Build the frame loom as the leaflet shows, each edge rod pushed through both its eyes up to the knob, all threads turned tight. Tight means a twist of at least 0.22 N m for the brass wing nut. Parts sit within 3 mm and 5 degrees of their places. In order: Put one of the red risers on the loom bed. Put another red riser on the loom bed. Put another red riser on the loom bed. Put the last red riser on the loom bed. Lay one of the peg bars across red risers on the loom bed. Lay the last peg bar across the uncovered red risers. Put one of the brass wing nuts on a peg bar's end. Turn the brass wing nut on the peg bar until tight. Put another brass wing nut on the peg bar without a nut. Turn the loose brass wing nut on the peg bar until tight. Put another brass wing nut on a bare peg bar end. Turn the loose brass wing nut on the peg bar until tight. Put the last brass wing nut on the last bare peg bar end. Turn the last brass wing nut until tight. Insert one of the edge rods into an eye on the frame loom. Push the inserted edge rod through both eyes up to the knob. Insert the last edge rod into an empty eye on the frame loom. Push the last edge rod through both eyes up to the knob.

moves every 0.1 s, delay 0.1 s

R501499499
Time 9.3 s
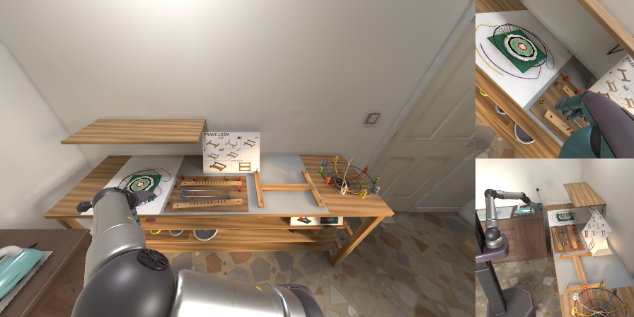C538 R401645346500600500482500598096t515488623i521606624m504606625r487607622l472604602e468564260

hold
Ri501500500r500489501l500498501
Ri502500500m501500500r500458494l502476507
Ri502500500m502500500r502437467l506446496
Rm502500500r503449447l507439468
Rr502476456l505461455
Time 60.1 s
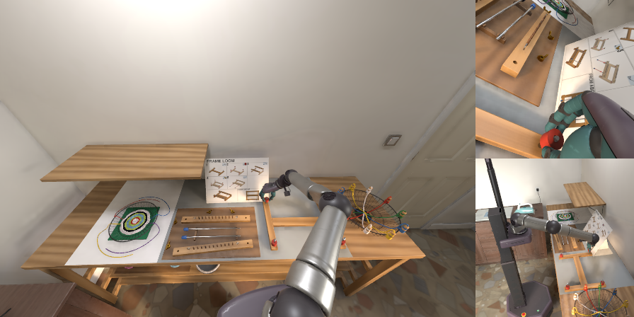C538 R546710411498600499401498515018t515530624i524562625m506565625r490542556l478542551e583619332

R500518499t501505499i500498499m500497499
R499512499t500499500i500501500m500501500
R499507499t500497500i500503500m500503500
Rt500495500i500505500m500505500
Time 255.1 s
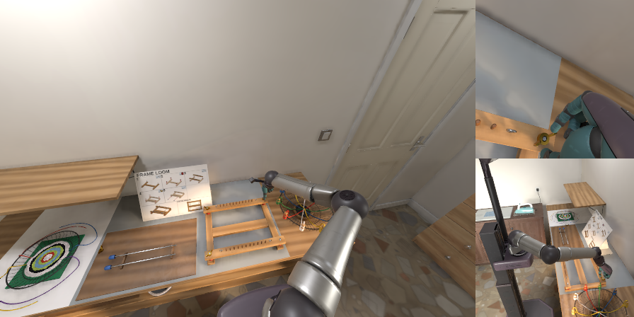C538 R542700411501598482500518598013t515527624i515566625m507543574r490541566l479539560e589610326

R502510499500551500500e477494518
R502506498501566500500
R502502497501575499500
R502500496501579499500
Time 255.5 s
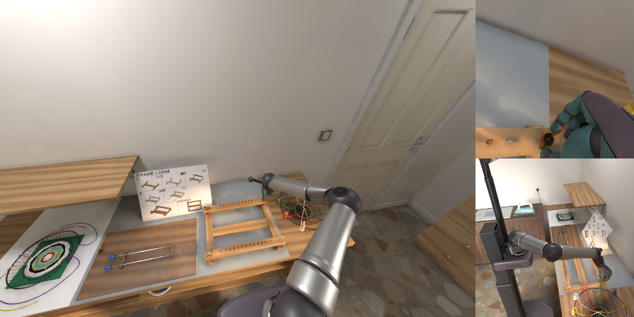C538 R542704411491598484549519585013t515527624i515567625m507543574r490541566l479539560e581608332

R502500496500580499500i500500501
R501500495500580499500e460521526
R500500495500580499500
R499499495500580499500
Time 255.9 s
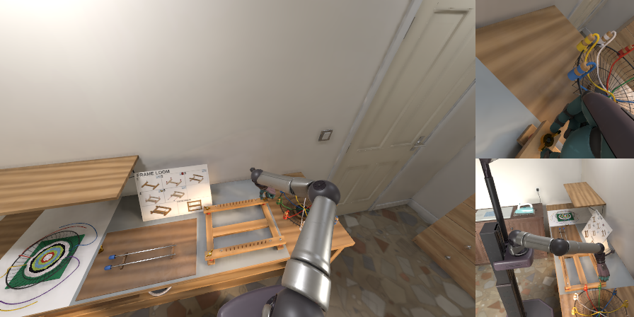C538 R542704411482598497597518515013t515527624i515566626m507543574r490541566l479539560e569612340

R499499495499580499500
R498500496499580499500
R498500496499579499500
R498499497500579499500t501501500
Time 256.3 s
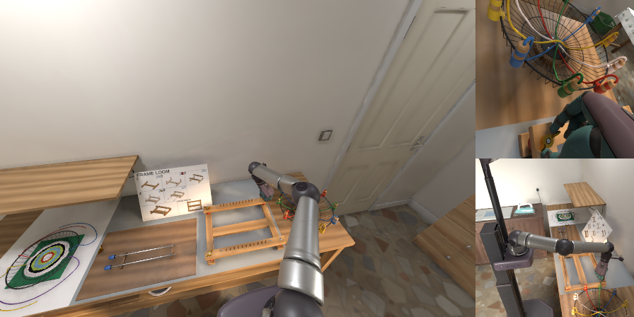C538 R542704411487599512572517433014t514526625i515566626m507543574r490541566l479539560e559621345

R498499498500579500500
R498499499500579500500i499501499
R498499499500564500500
R500499499500540500500
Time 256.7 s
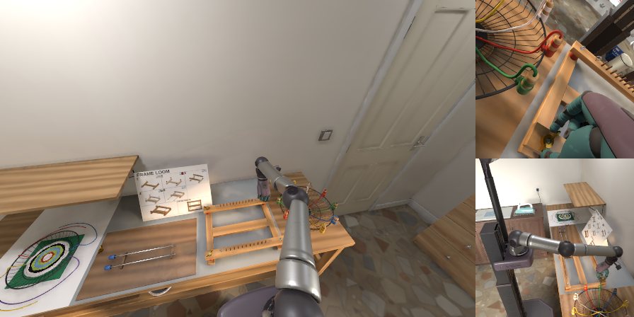C538 R542704411501599517493517402014t514527625i515567625m507543574r490541566l479539560e556628345

R500499499t502501500
hold
Ri500499500
Rt503501499
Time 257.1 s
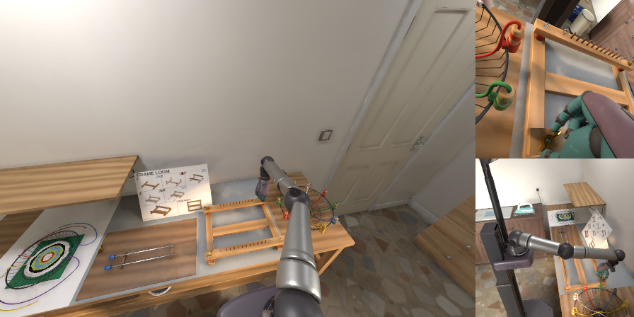C538 R542704411505599516470517406013t514527625i515567625m507543574r490541566l479539560e557629345

R501499498500494500500
R502498498500473500500
R502495498500449500500
R502490499500431500500t502501500
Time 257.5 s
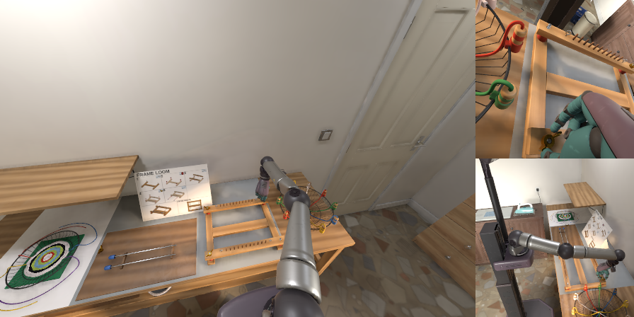C538 R542704410503599517484517403013t515527624i515566625m507543574r490541566l479539560e556628345

R502487500500423500500
R503485500500421500500t499500501
R503486500500420500500
R502488501499421500500
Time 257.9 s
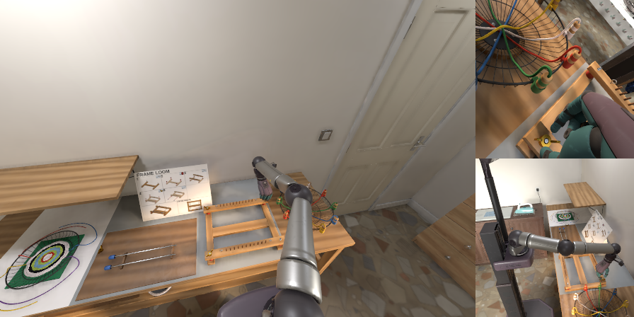C538 R542700411489598514562518424012t516528624i515566625m507543574r490541566l479539560e560618344

R501491501499421500500
R500495501499421500500t499500500e532473482
R500497501500420500500e537479479
R499499501500420500500
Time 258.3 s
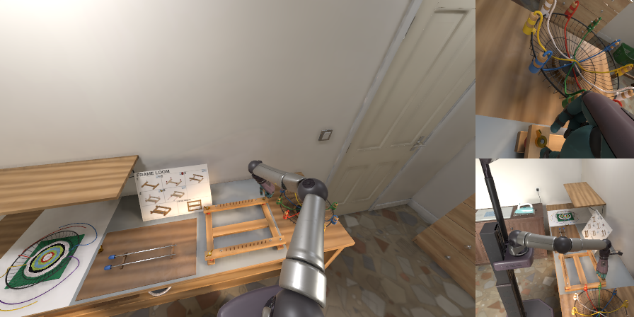C538 R543698411483598499598517500012t515528625i515566625m507543574r490541566l479539560e570608339

R498499501500420500500
R497500500500421501500
R497501500500422501500
R498505500501428501500e530503478
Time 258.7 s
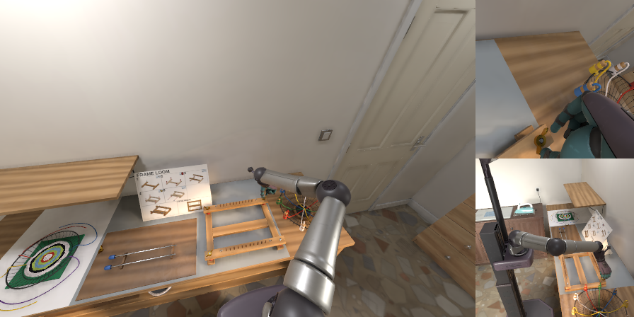C538 R542698411490598485561518577012t515528625i515566625m507543574r490541566l479539560e583605330

R498509500501434501500e524510483
R499512500501456501500
R500513501501492501500
R501512501501527501500
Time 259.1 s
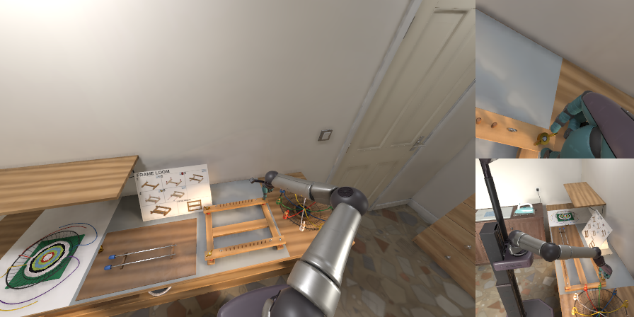C538 R542701411501598482499518598012t515528625i515566625m507543574r490541566l479539560e588607326

R501509500501553500500e474493519
R502505498500568499500e467494523
R502502497501576499500e463501526
R502500496501579499500
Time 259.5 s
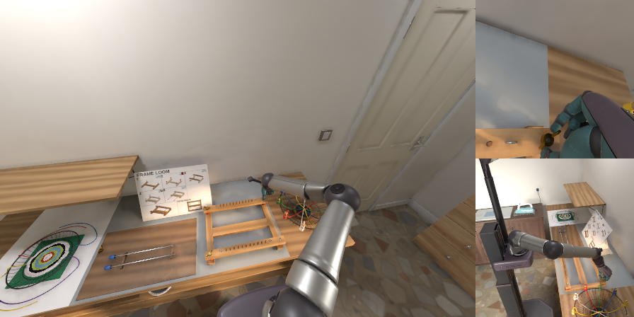C538 R542704411491598484551519584013t515527625i515566625m507543574r490541566l479539560e579605333

R502500495501580499500
R501500495500580499500i500500501
R500500495500580499500
R499499495499580499500
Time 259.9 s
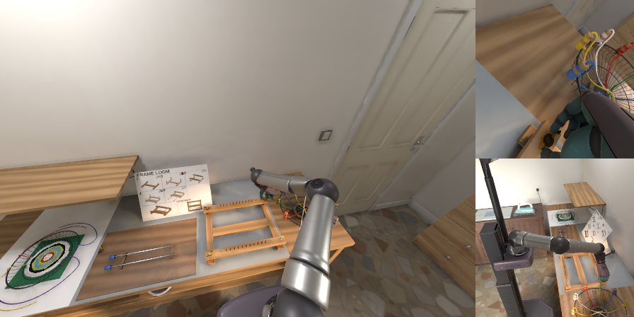C538 R543704411482598498598518513013t515527625i515566626m507543574r490541566l479539560e567610340

R498499495500580499500
R498499496500580500500t501500500
R498500496500579500500
R498499497500579500500i499500499
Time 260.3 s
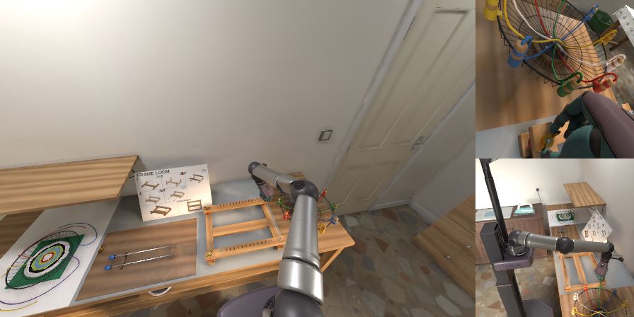C538 R542704410488598512570517431013t514527625i515567626m507543574r490541566l479539560e558619345

R498499498500579500500
R498499499500579500500
R499499499499562500500
R500499499499538500500t502500499
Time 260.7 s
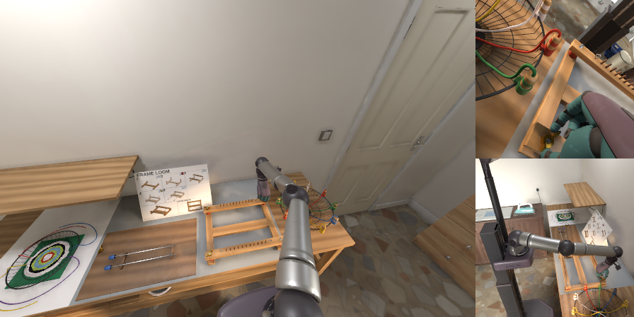C538 R542704410502598518491518402013t514527625i515567625m507543574r490541566l479539560e556627345

hold
hold
hold
hold
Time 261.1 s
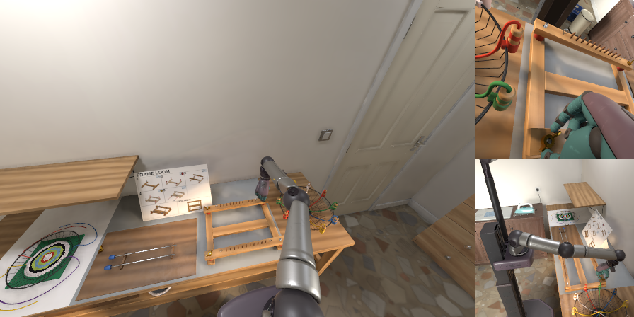C538 R542704410505599516470517406014t514526624i515567625m507543574r490541566l479539560e557628345

R501498498501475500500t503501500
R502496498501450500500
R502491499500429500500
R503487500500422500500t501501500
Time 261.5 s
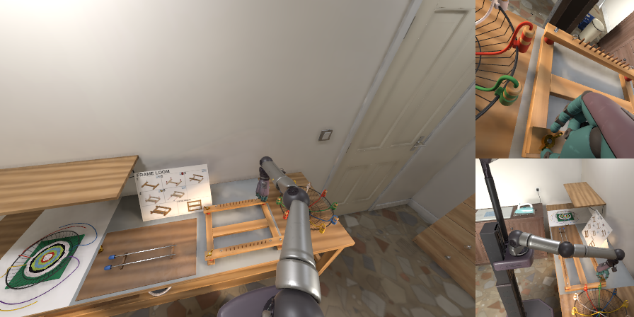C538 R542704410500598518499518402013t516527624i515567625m507543574r490541566l479539560e555625346

R503485500499421500500t499500500
R503485500499421500500
R502488501499421500500
R501490501500420500500
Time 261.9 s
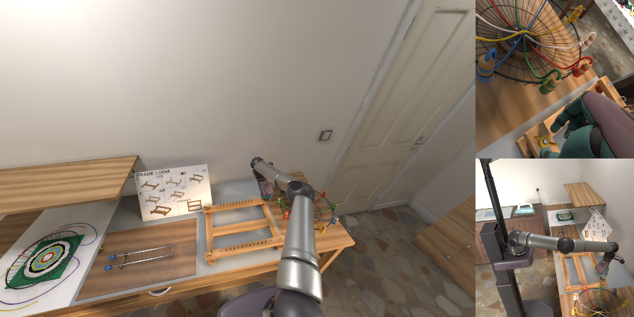C538 R542699411486598511576517437013t516527624i515567625m507543574r490541566l479539560e561613343

R500494501500420500500e533471481
R499496501500420500500e536477479
R499498501500421500500
R498499501500421500500
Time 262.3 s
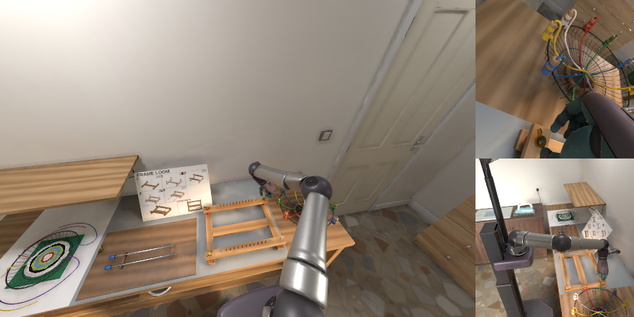C538 R542698411483598496596517521013t516527624i515567625m507543574r490541566l479539560e572604337

R498500501500421500500
R497502500500421501500
R498505500500427501500e537513476
R498509500501433501500e533524480
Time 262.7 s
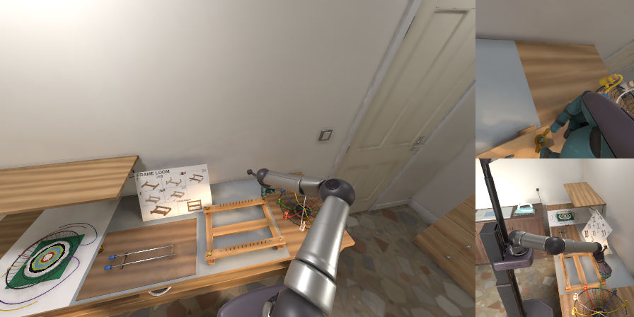C538 R542698411493598483544519588013t516527624i515567625m507543574r490541566l479539560e584603329

R499512500501452501500
R501513501501489501500
R502512500501524500500e492505508
R502510499500552500500e480501517
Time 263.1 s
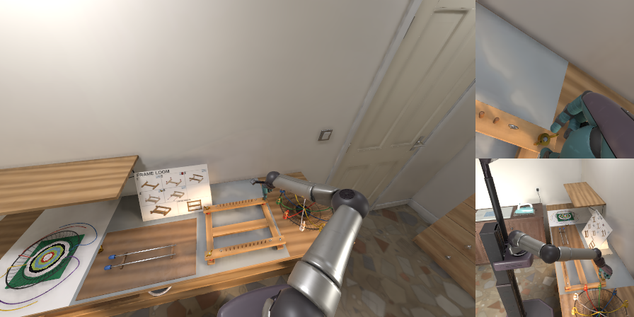C538 R542702412500598482502518598013t516527624i515567625m507543574r490541566l479539560e587608327

R501506498501567500500e472500522
R502503497501575499500e465502526
R502501496501579499500t499500501
R501500496500580499500i500500501
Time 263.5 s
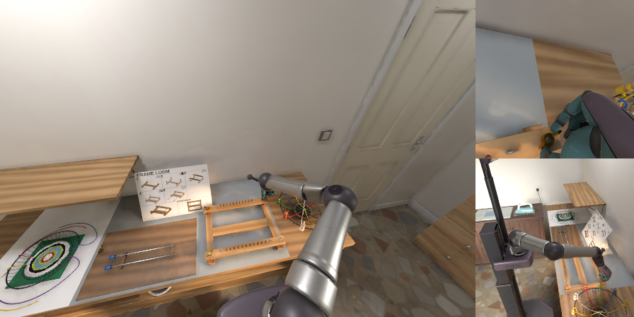C538 R542704411488598487567518572013t516527624i515566625m507543574r490541566l479539560e578609334

R500499495500580499500
R500499495500580499500
R499499495500580499500
R499499495500579499500
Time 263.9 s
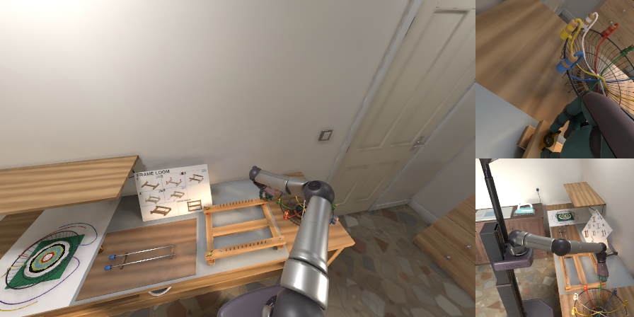C538 R542704411482598501598518492013t514526625i515566626m507543574r490541566l479539560e566614341

R498499496499579499500i500500499
R498499496499579500500t501501499
R498499497500579500500
R498499498500579500500
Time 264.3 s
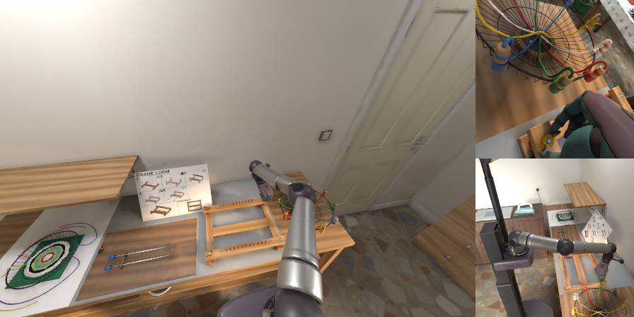C538 R542704410490599514556517419013t514527624i515567625m507543574r490541566l479539560e557624345

R498499498500579499500
R498499499499564500500t502501500
R500499499500540500500
R500499499500518500500
